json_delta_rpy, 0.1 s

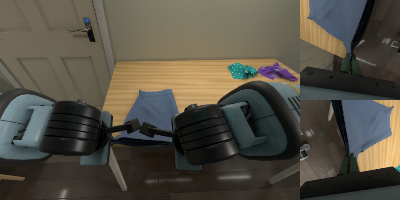R 408 -77 928, 43 0 -90, 90 1 43, 4. L 417 119 926, 43 2 -90, -90 -1 -43, 4. Base. Head 0 43. Camera 207 0 1286, 73 0 -68, 0 -100 0

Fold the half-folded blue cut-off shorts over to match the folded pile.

{"right": {"grip": 0.00}, "left": {"position": {"x": 0.1, "y": 0.4, "z": 0.2}, "grip": 0.00}}
